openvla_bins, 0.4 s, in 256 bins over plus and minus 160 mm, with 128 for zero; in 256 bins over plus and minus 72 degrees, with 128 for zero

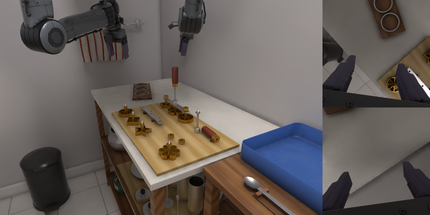R 125 -328 1254, -12 90 42, -3 -43 90, 94. L -205 -256 1027, 6 76 65, 90 23 -36, 74. Base. Camera 417, -3 -92 -38

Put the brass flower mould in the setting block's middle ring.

128 128 128 128 128 128 255 128 128 128 128 128 128 201 134 221 111
